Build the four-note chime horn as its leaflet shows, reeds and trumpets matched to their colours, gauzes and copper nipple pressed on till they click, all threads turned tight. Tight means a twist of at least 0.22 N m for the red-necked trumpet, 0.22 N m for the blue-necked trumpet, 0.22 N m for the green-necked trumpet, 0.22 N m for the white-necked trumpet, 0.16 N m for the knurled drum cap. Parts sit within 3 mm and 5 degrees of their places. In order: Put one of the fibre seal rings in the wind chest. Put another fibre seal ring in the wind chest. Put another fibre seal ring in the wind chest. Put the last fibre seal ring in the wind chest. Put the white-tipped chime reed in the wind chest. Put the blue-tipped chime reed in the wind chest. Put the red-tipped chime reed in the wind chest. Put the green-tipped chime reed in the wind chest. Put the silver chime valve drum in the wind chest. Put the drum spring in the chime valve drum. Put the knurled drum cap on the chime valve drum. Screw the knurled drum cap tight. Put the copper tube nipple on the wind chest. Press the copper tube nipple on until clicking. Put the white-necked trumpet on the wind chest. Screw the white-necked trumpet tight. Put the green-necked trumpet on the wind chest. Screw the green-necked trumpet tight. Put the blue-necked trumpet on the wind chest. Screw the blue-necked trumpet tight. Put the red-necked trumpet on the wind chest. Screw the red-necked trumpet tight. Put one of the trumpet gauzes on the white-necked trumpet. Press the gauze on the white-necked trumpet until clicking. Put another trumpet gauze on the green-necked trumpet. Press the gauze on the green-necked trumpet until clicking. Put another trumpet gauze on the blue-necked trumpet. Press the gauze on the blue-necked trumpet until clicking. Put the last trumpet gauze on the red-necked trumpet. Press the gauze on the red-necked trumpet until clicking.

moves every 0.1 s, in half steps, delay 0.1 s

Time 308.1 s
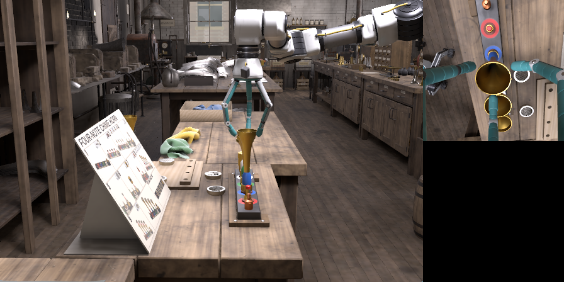C513 R528563567500600500416500554063t500462699i533519699m467519699e571505647

R504496501500354500500
R504498501500354500500
R503496500500354500500
R502496501500352500500
R502496501500352500500
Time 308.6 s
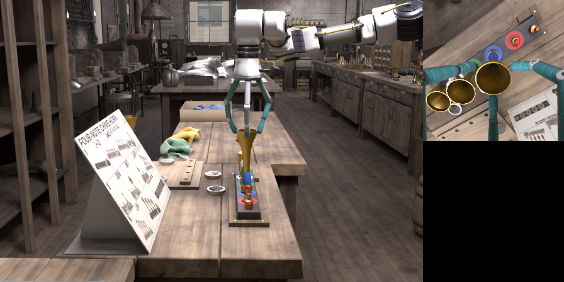C513 R528562567500600500415500448063t500462699i533519699m467519699e571504648

R503496502500354500500e499490502
R504496501500354500500
R504496501500354500500
R504498501500352500500
R504498501500352500500
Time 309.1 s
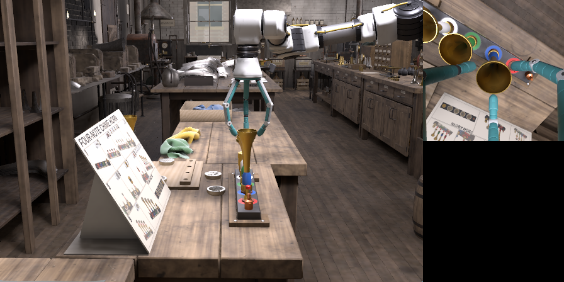C513 R528562567500600500509500400063t500462699i533519699m467519699e570502648

R504496501500354500500
R504496501499354502500
R503496500499354502500
R503498502499352502500
R504498501502352501500
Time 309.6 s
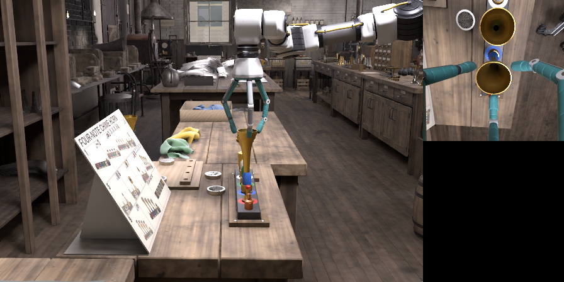C513 R528562567500600500594500465063t500462699i533519699m467519699e570501648

R504498501502380501500t500504500i496498500m504498500e498492499
R503496500500428500500
Rt500504500i496498500m504498500
R503496502t500504500i496497500m504498500
Rt500504500i496497500m504498500
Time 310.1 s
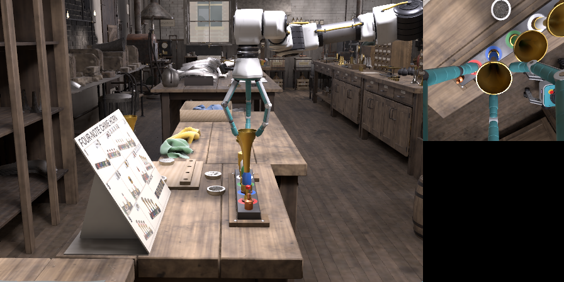C513 R528562567500600500592500540056t500466699i529517699m470517699e570500648

Rt500499500i500499500m500500501
Rt500507499i491495498m509495498
Rt500515496i481489494m520489494
Rt500522494i473485491m527484491
hold
R504496501500526500500t500519495
R504496501500574500500i475485492
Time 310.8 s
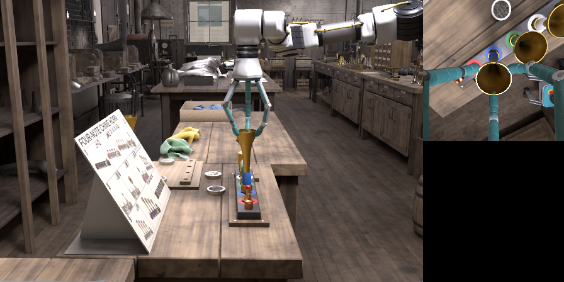C513 R528562567500600500592500539050t500469698i527516699m473516699e570500648

R504496501500616500500
R504496501500638500500
R504496501502646501500
R504496501502648501500
R504496501500648500500
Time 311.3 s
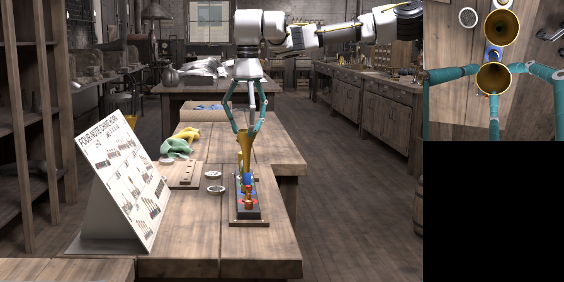C513 R528562567500600500588500452050t500469698i527515699m473516699e570501648

R504496501499646502500i474486492m524483491
R504496501500646500500
R503496500500646500500e499500494
R503496500500648500500
R502496501500648500500
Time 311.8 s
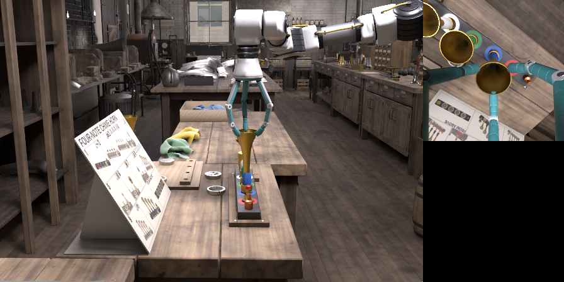C513 R528563567500600500496500400050t500469698i527515699m473516699e571502648

R502496501500648500500
R502496501500646500500
R504496501500646500500i474488492
R503496502500646500500
R503496502500648500500
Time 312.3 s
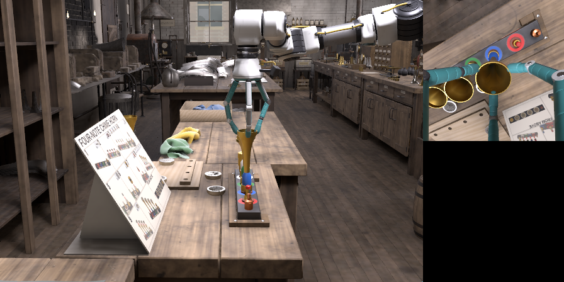C513 R528563567500600500408500460050t500469698i527516699m473516699e571503647

R502496501500648500500
R504496501502648501500e501504496
R504496501502646501500
R504496501500646500500
R503496502499646502500
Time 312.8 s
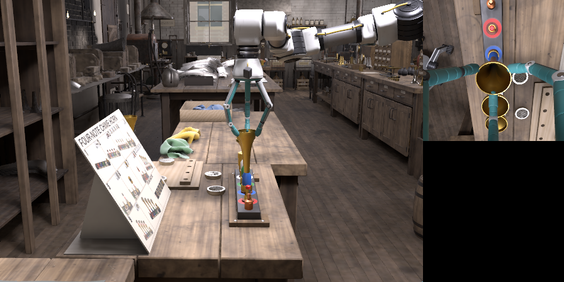C513 R528563567500600500424500565050t500469698i526516699m473516699e571505647

R503496502499620502500
R503496502500574500500
hold
hold
hold
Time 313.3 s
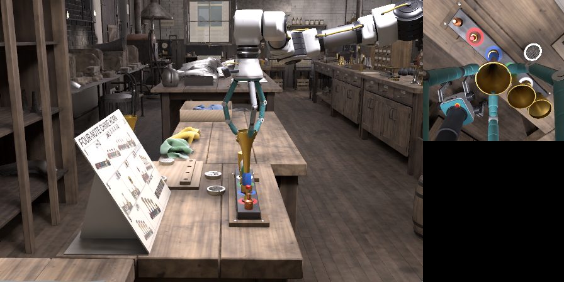C513 R528563567500600500480500598050t500469698i526516699m473515699e571506647

Ri475486492m525483491
Rt500510498i487493497m513491497
Rt500501500i500500501m501500500
Rt500499500i501501500m499501500
Rt500499500i501501500m499501500
Rt500498500i501501500m499501500
Rt500498500i502501500m498501500
Rt500496500i503502500m497502500
Rt500498500i503502500
Rt500498500i503501500m498501500
Rm499501500
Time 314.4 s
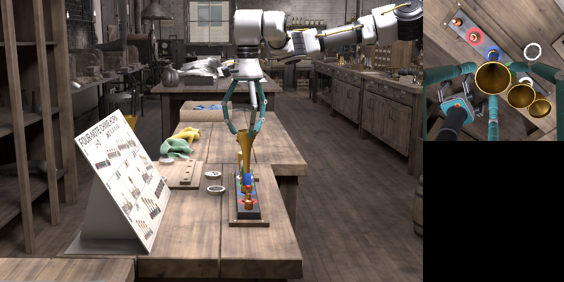C513 R528563567500600500480500598061t500463699i531519699m468518699e571506647

R504496501500474500500t500499501
R504496501500426500500
R503496500500382500500
R503498500499360502500
R504498501499354502500
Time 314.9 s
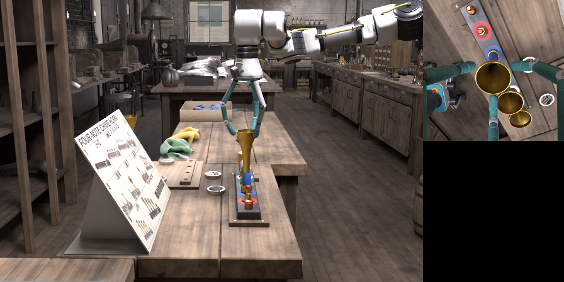C513 R528563567500600500438500578063t500462700i533519699m467519699e571506647

R504496501500354500500e498486503
R504496501500354500500
R503496500500354500500
R503498502500352500500
R503496502500352500500
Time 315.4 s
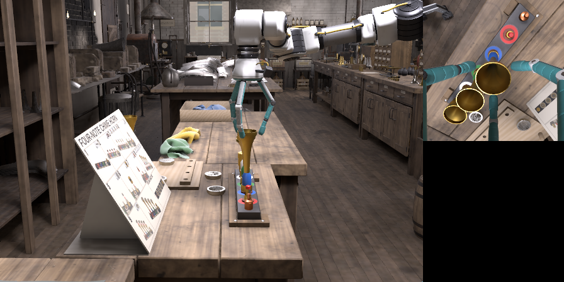C513 R528563566500600500402500479063t500462700i533519699m467519699e571503647

R503496502500354500500
R503496500500354500500
R503498500500354500500
R504498501500352500500
R504496501500352500500
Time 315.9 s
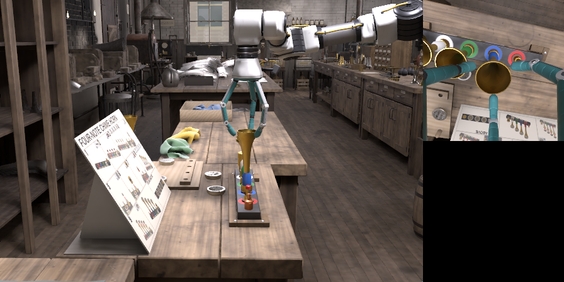C513 R528563567500600500476500403063t500462700i533519699m467519699e571503647

R503496502499352502500
R503496502499354502500
R504498501500354500500e498492499
R504496501500354500500
R503496500500352500500
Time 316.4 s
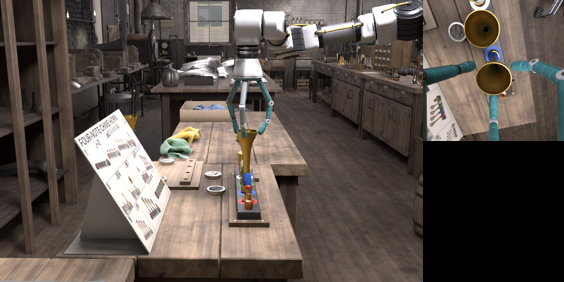C513 R528563567500600500577500437063t500462700i533519699m467519699e570502648

R503496500499380502500t500505500i496498500m504498500
R504496501499428502500
Rt500506500i496498500m504497500
R503498502502492501500t500506500i496497500m504497500
Rt500501500i496497500m504497500
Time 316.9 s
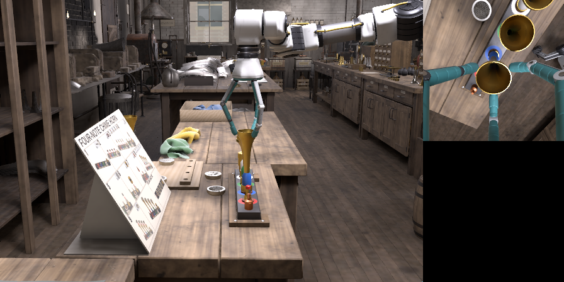C513 R528563567500600500600500497054t500467700i529517700m471517699e570501648

Rt500502499i498499499m502499499
Rt500515496i483490495m517490495
Rt500528491i467480488m533481488
Rt500536487i457474481m543475481
Rt500535488
R504496501500526500500t500534489i459473482
R504496501500574500500
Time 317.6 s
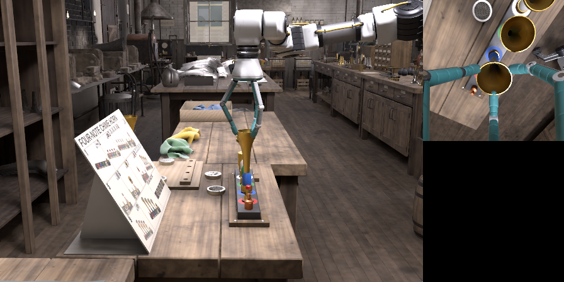C513 R528563567500600500600500497049t500471698i526518699m473516699e570501648

R504496501500618500500i459472481
R504496501499640502500
R506496502499644502500
R506496502499646502500e498498499
R504496501500646500500
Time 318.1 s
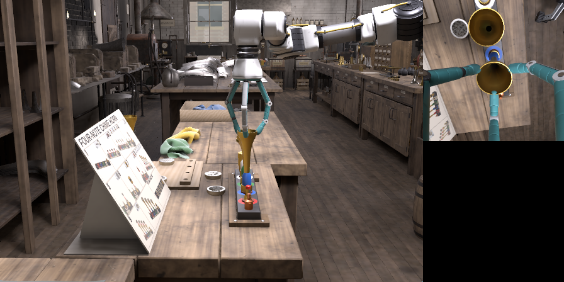C513 R528563567500600500568500426049t500470698i527517699m474516699e570502648

R504496501500646500500
R504496501500646500500
R506496499500646500500
R504496498500648500500
R503496500500648500500
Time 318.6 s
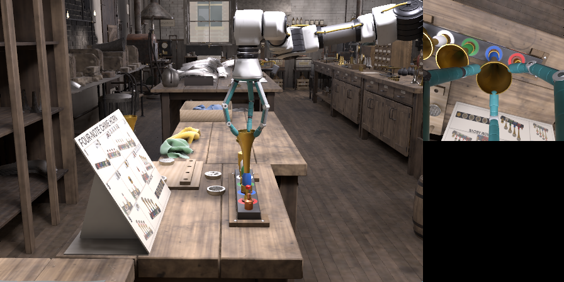C513 R528563567500600500464500407049t500470698i527517699m474516699e571502648

R503496500500646500500
R503496500500646500500
R503496500500646500500e499504494
R503496500502648501500
R503496500502646501500
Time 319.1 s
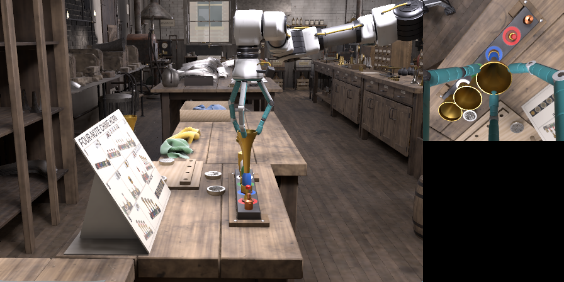C513 R528563567501600500400501491049t500470698i527517699m474516699e571504647

R502496501499646502500
R502496501499632502500
R502496501500606500500
R502496501500578500500
R500496500500556500500t500533489i457475481m540473482
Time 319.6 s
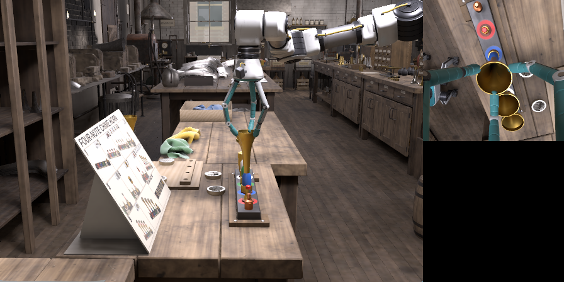C513 R528563567500600500441500581049t500470698i528516699m475517699e571506647

R499496502500542500500
R499496502500534500500i455477481m538471482e500496500
R500496500500524500500
R502496501i454478481m536470482
hold
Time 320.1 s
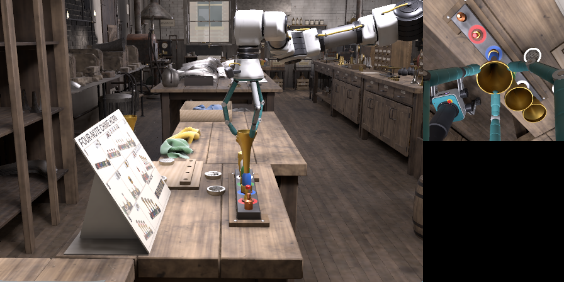C513 R528563567500600500470500595049t500470698i529515699m476518699e571506647

hold
Ri454479481m536469482
hold
R500496503500506500500
R500496503500514500500i454480481m536468482
R499496502500516500500
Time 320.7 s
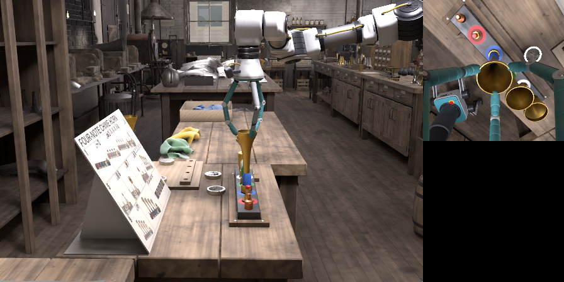C513 R528563567500600500471500596049t500470698i529515699m476517699e571506647

hold
Ri453481481m535467482
hold
hold
Rt500517496i475490493m519483493
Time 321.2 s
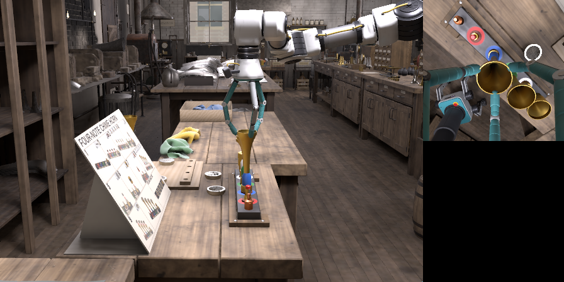C513 R528563567500600500477500597049t500470698i528515699m475517699e571506646

Rt500501500i500499500m501500500
Rt500499500i501500500m500501500
Rt500499500i501501500m499500500
Rt500499500i501502500m499499500
Rt500498500i502502500m499500500
Rt500494500i504503500m494501500
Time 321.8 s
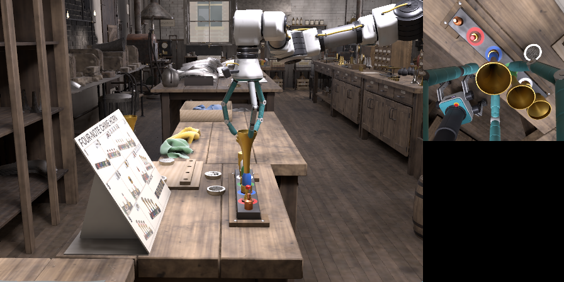C513 R528563567500600500478500598055t500467699i531516699m472520699e571506646

Rt500493500m492501500
Rt500496500m495500500
hold
R506484502i500501500
R504460501
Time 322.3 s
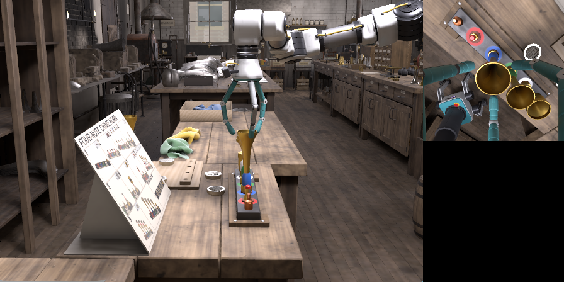C513 R528563567500600500478500598066t500461699i534519699m466520699e571506647

R504440501
R504432501
R504444501
R504466501
hold
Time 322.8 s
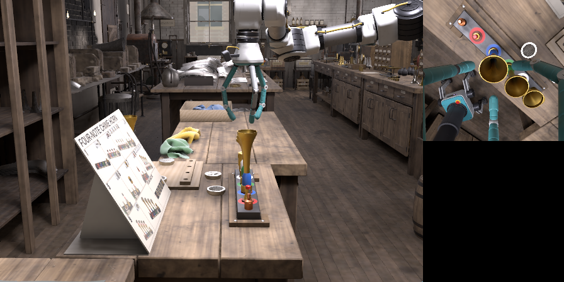C513 R528552567500600500478500598066t500461699i534520699m466520699e570503645

hold
hold
B501498500
B503491500
R502496501 B507480500
B511468500
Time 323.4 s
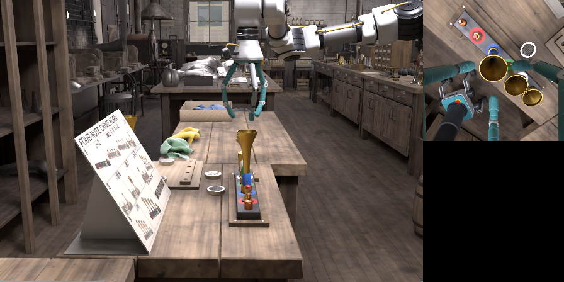C513 R527551567500600500478500598066t500461699i534520699m466520699e569503645

B514458500
B517451500
B519446500
B519444500
B519444500
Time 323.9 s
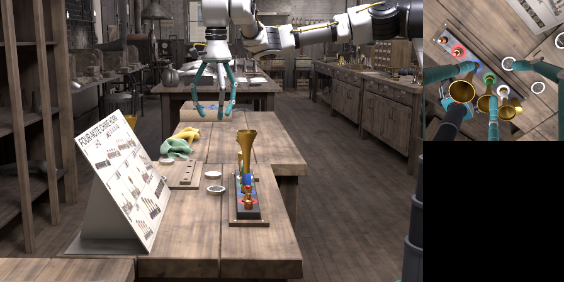C513 R503551571500600500478500598066t500461699i534520699m466520699e545503649

B519446500
B518450500
B515456500
B512464500
B509473500
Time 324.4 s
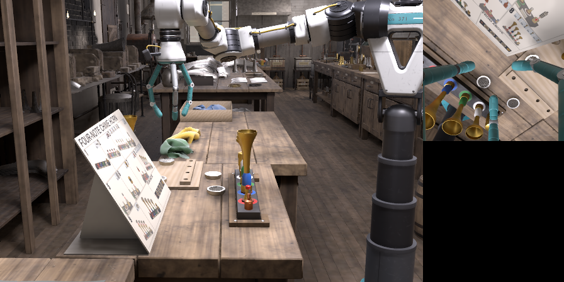C513 R473552576501600500478500598066t500461699i534520699m466520699e516503654

B506483500
hold
hold
hold
hold
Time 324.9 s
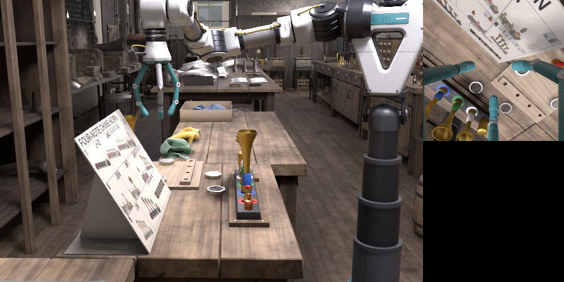C513 R465551577500600500478500598066t500461699i534520699m466520699e508503655

hold
hold
hold
hold
hold
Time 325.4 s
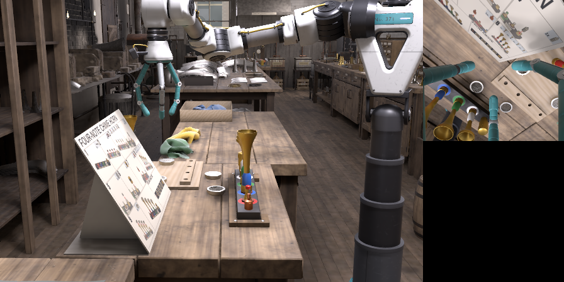C513 R466551577500600500478500598066t500461699i534520699m466520699e508503655

hold
R496484517500494500500t500498500i502501500m498501500
R484472533500484500500t500497500i503502500m497501500
R466466562500472500500
R453470584500460500500
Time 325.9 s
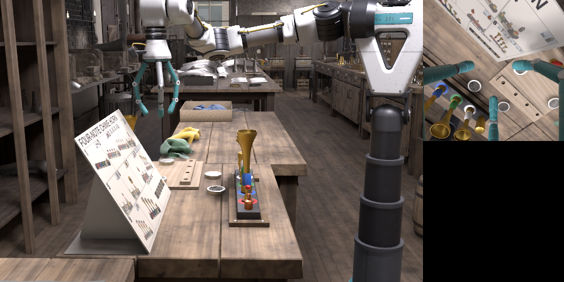C513 R464549579500600500475500597069t500459699i535520699m464521699e508502656

R443478602500454500500
R440484607500450500500
R439490608499448502500
R439496608499448502500
R438502610499448502500
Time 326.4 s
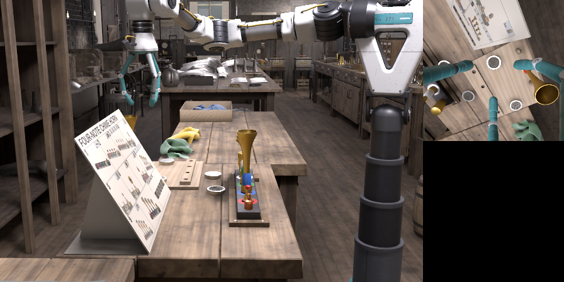C513 R452545600501600500444500583072t500458699i537521699m463521699e509495668

R439510608500448500500
R442520604502450501500
R447532593502454501500
R463540570500466503500
R480542542500480503500
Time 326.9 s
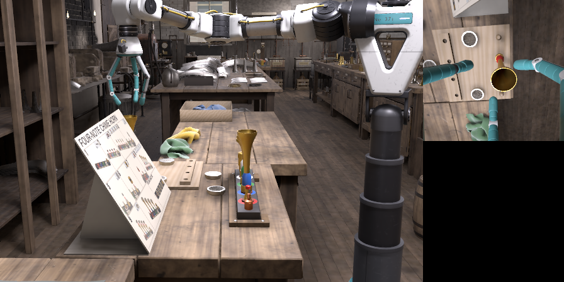C513 R437549623501600500417500556072t500458699i537521699m463521699e512489677

R493530520
R500514507500496500500
hold
R504496501500500500500
hold
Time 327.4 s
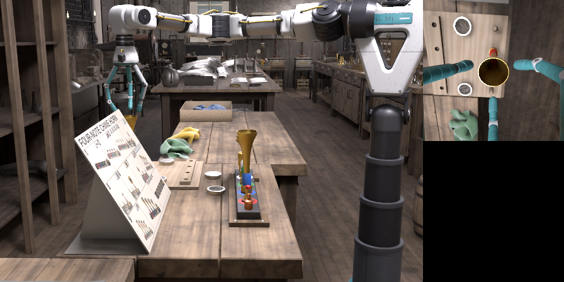C513 R434555628500600500412500547072t500458699i537521699m463521699e512489678

hold
R506512502
R506526502
R506536502
R504532501
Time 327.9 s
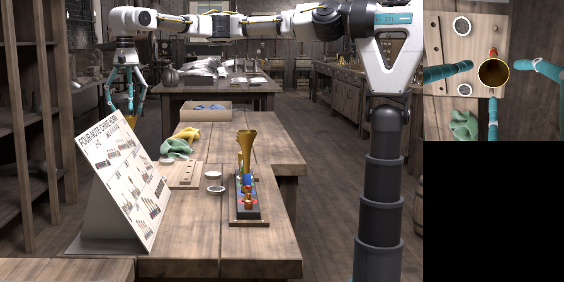C513 R434557628500600500412500548072t500458699i537521699m463521699e512489679

R504520501
R504508501
hold
hold
hold
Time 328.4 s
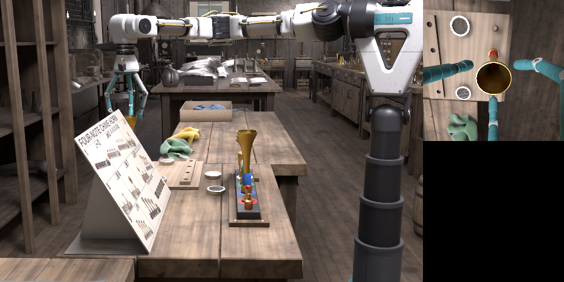C513 R434562628500600500412500548072t500458699i537521699m463521699e513489679

hold
hold
hold
R503496502
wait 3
Rt500504500i496497500m504498500
hold
Rt500504500i496498500m504498500
Rt500504500i496498500m504498500
Rt500504500i496498500m504498500
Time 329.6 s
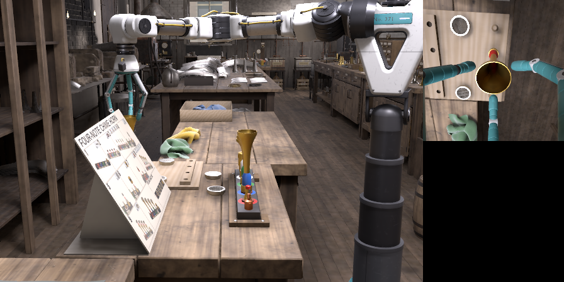C513 R434562628500600500412500548064t500462699i533519699m467519699e513489679

Rt500504500i496498500m504498500
Rt500504500i496498500m504498500
Rt500504500i496498500m504498500
Rt500499500i500499500m500499500
Rt500507499i490494498m510494498
Rt500515496i480489494m520489494
Rt500521494i474485491m527485491
Rt500520495
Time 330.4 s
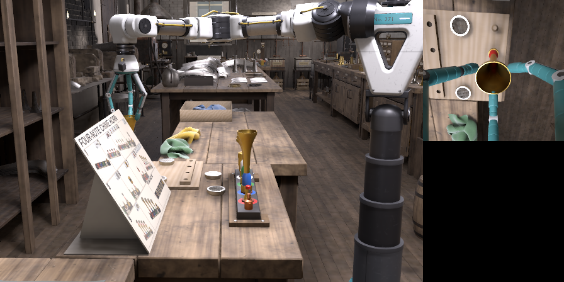C513 R434562628500600500412500548050t500468698i527516699m473516699e513489679

hold
Ri475485492m525484492
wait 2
R506472502
R508446499500496500500
R521418488500474500500
R539410471500446500500
R559422454500414500500
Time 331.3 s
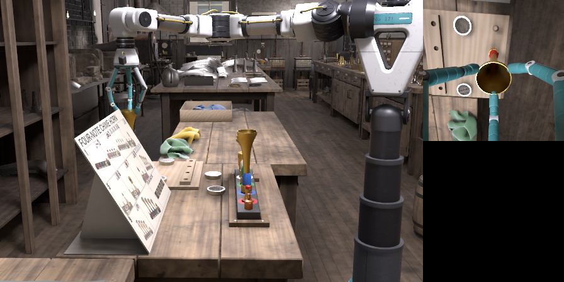C513 R435555628500600500410500544050t500469698i527516699m473516699e513488679

R576442441500392500500
R583458434500378500500i475486492m525483491
R585468430500374500500
R585472430500372500500
R585476430500372497500
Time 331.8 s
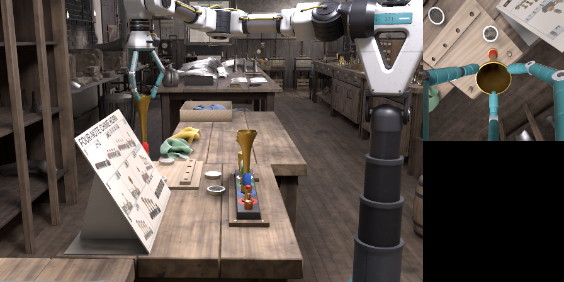C513 R449543615499600501406499467050t500469698i526516699m473516699e513485681

R584478429500372497500
R584480429500372497500
R584482429500372500500
R585482430500372500500e489520470
R585484430500372500500e488522462
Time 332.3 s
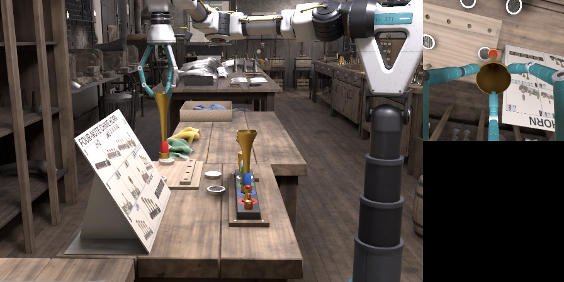C513 R467539599500600500475500403050t500469698i526516699m473516699e512488678

R585486430501372498500e487522456
R585488430501372498500e487530452
R585488430501372498500
R585488430498372499500e489524446
R584490429498372499500e489508446
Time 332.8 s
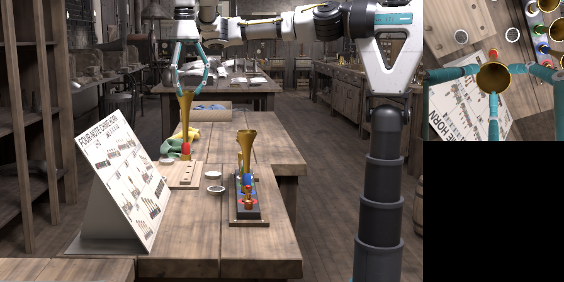C513 R486537584500600500567501426050t500469698i526516699m473516699e509494667

R584492429500372500500e489490446
R586494429500372500500e489486449
R586494429500372500500e491484447
R585496430498372499500e493484444
R584498432500372500500e494486442
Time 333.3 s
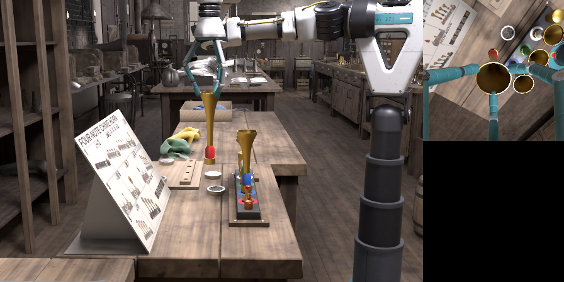C513 R504536568500600500599500514050t500469698i526516699m473516699e507494654

R584502432500372500500e496484439
R585508430500372500500e498492433
R581514432498378499500e501488435
R566526448498402499500e503498451
R544532465498434499500e502502477
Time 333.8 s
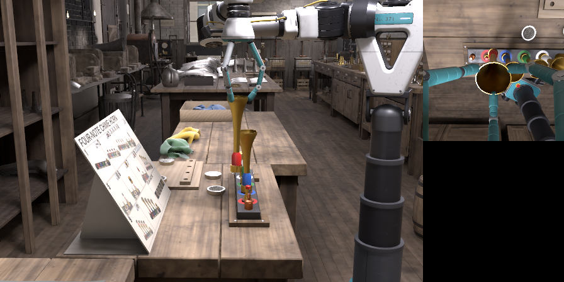C513 R522538553500600501544499590050t500469698i526516699m473516699e506491638

R525528486500464500500
R511512495
Rt500518496i476484492m526484491
hold
hold
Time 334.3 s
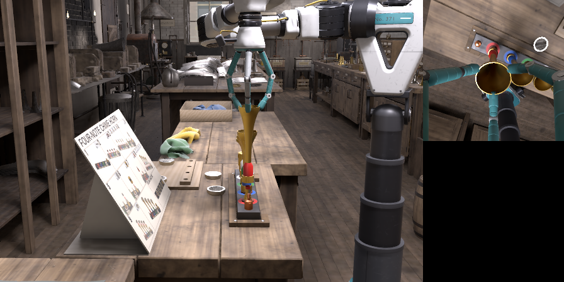C513 R527543548500600501514499599050t500469698i526516699m473516699e507491634

R503500500
R503506500
R503518500
R503526500
R503532502
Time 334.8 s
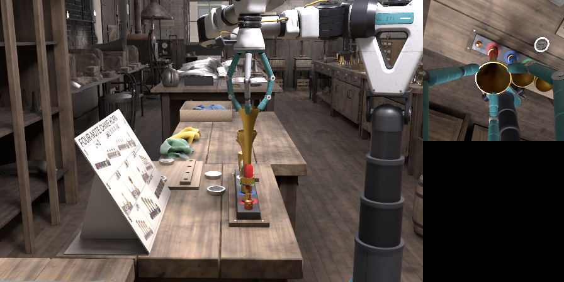C513 R527544548500600500514500599050t500469698i527515699m473516699e507492634

R503530502
R503520502
R504508501i475486492
hold
hold
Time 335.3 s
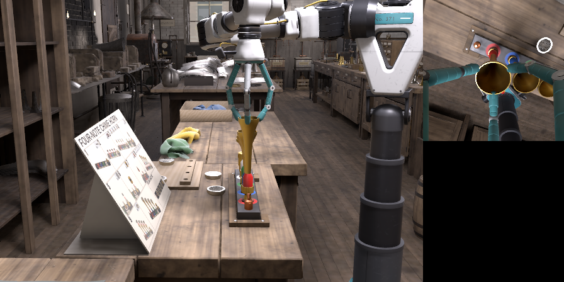C513 R527550548500600501514499599050t500469698i526515699m473516699e507494635

hold
R502498501
R503502500
R503504500
R504504501
R503504502
